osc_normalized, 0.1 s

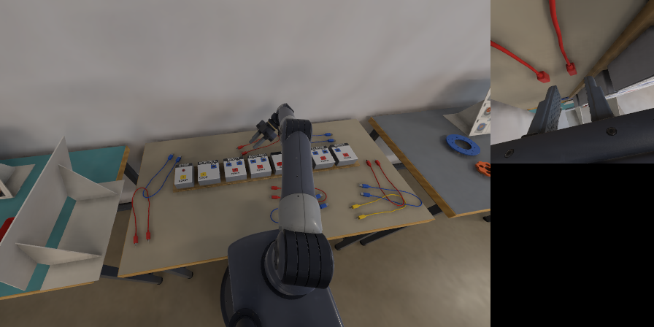R 644 -16 52, -26 75 -61, -94 -33 0, 32. Base. Head -10 54. Camera 14 140 770, 58 -10 -81, -18 -98 0

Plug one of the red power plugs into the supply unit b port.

[0.000, 0.000, 0.000, 0.000, 0.000, 0.000, 0.42, 0.000, 0.000, 0.000, 0.000, 0.000]
